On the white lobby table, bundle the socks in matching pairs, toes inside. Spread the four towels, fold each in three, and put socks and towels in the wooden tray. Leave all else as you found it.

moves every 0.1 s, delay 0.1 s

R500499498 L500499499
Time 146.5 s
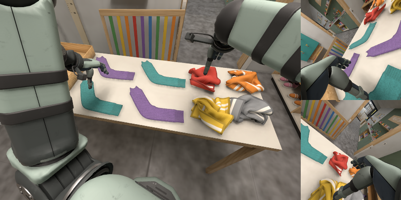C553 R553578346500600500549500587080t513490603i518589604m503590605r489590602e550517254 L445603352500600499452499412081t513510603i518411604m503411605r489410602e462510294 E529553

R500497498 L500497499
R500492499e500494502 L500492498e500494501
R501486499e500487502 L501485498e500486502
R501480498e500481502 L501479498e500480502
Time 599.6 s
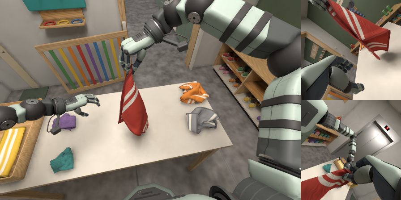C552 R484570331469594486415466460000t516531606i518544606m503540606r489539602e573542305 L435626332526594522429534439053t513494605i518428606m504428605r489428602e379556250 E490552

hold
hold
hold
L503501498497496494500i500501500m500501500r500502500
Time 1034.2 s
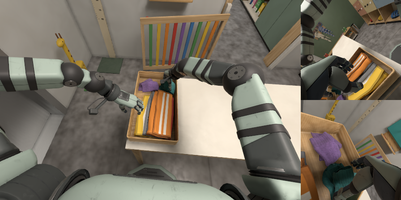C559 R526657375503599490475510596080t513490603i517589604m503590606r489590602e560567304 L480630314507600499401507511046t513490605i517431605m503431605r490431602e399548290 E505558

R504476496501500500500
R504475496
R504476496
R505476497
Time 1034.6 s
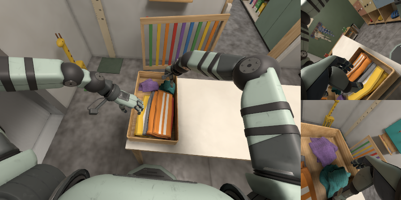C559 R527649375503600491475509596080t513490603i517589604m503590606r489590602e562561303 L480630314507600499401507511046t513490605i517431605m503431605r490431602e399548290 E505558

R504476497501500500500
R504477497
R503486497
hold
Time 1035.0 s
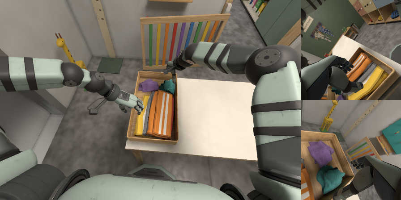C559 R529639374503600492475509596080t513490603i517589604m503590606r489590602e565554301 L480630314507600499401507511046t513490605i517431605m503431605r490431602e399548290 E505558

hold
hold
R500499499
hold
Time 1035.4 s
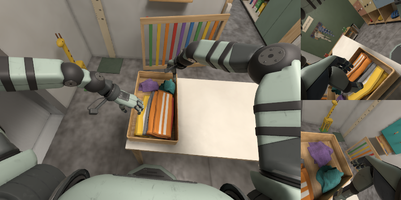C559 R529638374503600492475509596080t513490603i517589604m503590606r489590602e565553300 L480630314507600499401507511046t513490605i517431605m503431605r490431602e399548290 E505558

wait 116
Rt500502501i500499500
R500501499t500509502i500496501m501496500r501496500
R500503499t500513502i500493501m501493500r501493500
R500504498500501500500t500514501i500493500m500490500r500490500
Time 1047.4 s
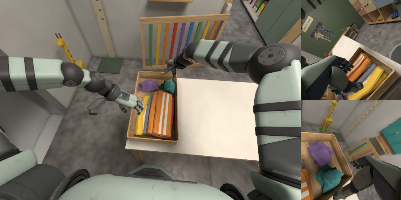C559 R529638374503600492475509596080t513492604i517585605m503589606r489589602e565553300 L480630314507600499401507511046t513490605i517431605m503431605r490431602e399548290 E505558

R499503498t500511500i500494499m500489500r500490500
R499503498501501501500t500509499m500489499r500489500
R499503499501501501500t500509500i500495499m500489500r500489500
R500503499501501500500t500510500i500493500m500489500r500489500
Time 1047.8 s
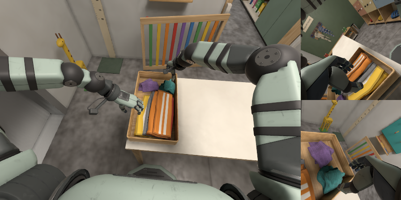C559 R528640374502600492476508597054t513508605i517576606m503574605r490575602e565554301 L480630314507600499401507511046t513490605i517431605m503431605r490431602e399548290 E505558

R499503499500501500500t500511500i500490500m500488500r500489500
R499504498500501500500t500510500i500489500m500488500r500489500
R499504498501501500500t500510500i500489500m500488500r500488500
R500504498501501500500t500509500i501489500m500489500r500488500
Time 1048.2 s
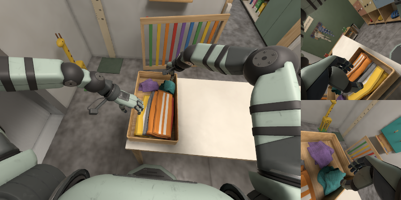C559 R528641374502600492477508597032t513519605i517566606m504562605r490563602e564555301 L480630314507600499401507511046t513490605i517431605m503431605r490431602e399548290 E505558

R500503499t500503500i501489500m500495500r500494500
R499503499500501500500t500503500i500494500m500496500r500496500
R499503499i500498500m500499500
R499503499501501500500t500507498i500497499m500497499
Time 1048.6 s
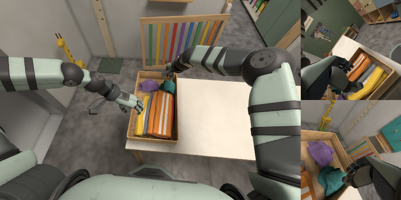C559 R527643374502600493479507597015t513526605i518553606m504553605r490553603e563556301 L480630314507600499401507511046t513490605i517431605m503431605r490431602e399548290 E505558

R499503499t500501500m500499500
R499504498500501500500i500498500
R500504498500501500500
R500504498501501501500
